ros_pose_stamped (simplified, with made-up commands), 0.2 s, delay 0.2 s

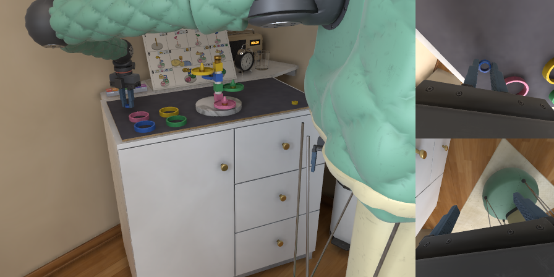R 441 -82 656, -14 10 -98, -56 -83 0, 110. L 796 613 837, 0 0 -100, -53 -85 0, 24. Camera -634 472 1329, 90 -11 -42, -13 -99 -3
right_pose: {position: {x: 0.4414, y: -0.0816, z: 0.6564}, orientation: {x: -0.953, y: 0.292, z: 0.083, w: 0.025}}
right_gripper: {position: 0.1100}
left_pose: {position: {x: 0.7960, y: 0.6125, z: 0.8365}, orientation: {x: -0.961, y: 0.275, z: -0.002, w: 0.001}}
left_gripper: {position: 0.0237}

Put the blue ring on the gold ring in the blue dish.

right_pose: {position: {x: 0.4414, y: -0.0820, z: 0.6563}, orientation: {x: -0.953, y: 0.292, z: 0.083, w: 0.026}}
left_pose: {position: {x: 0.8063, y: 0.5336, z: 0.8943}, orientation: {x: -0.961, y: 0.276, z: 0.000, w: 0.002}}
left_gripper: {position: 0.0186}
